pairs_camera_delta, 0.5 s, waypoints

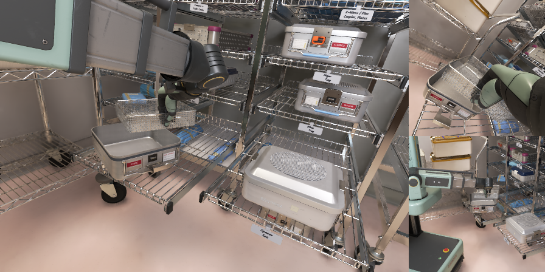R -112 -44 627, -23 79 56, -56 -58 59, 0, tips 16 38 124, 21 51 126, 5 49 125, -13 47 122. Camera 414, 10 -91 -41

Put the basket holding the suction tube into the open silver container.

position x=-50 y=+7 z=+31 rotation rx=+1.4 ry=-7.6 rz=-2.5 thumb thumb_x=+4 thumb_y=+36 thumb_z=-20 index index_x=-3 index_y=-24 index_z=-12 middle middle_x=+0 middle_y=-5 middle_z=-3 ring ring_x=+2 ring_y=-9 ring_z=-5
